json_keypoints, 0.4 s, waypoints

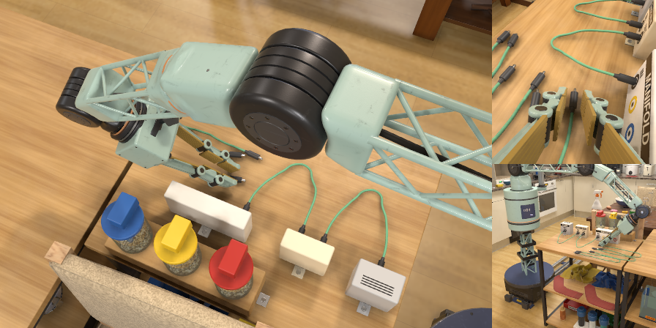R 793 279 784, -55 -47 -69, -65 76 0, 24. Base. Camera 381 518 1795, 36 -25 -90, -63 -78 -3
{"arm": {"points": [859.2, 335.3, 867.2, 807.8, 262.2, 784.1, 778.9, 295.6, 784.3]}, "base": [0.0, 0.0, 0.000]}

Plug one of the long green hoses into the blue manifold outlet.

{"arm": {"points": [855.2, 333.0, 862.0, 804.6, 260.1, 778.3, 775.8, 293.4, 778.4]}}
